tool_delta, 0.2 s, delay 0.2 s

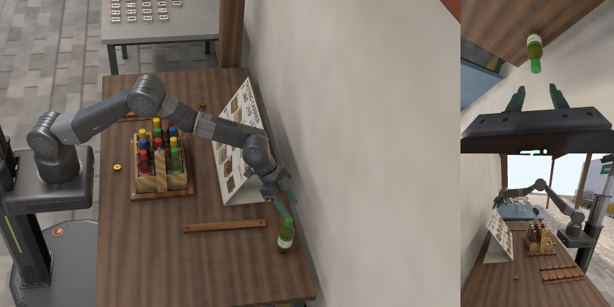R 236 1274 1034, 52 80 -29, 49 0 87, 50. Base. Camera 1500, 3 71 70, 100 -4 0

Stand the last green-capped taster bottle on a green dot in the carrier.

R504500516500499501500 B500500500
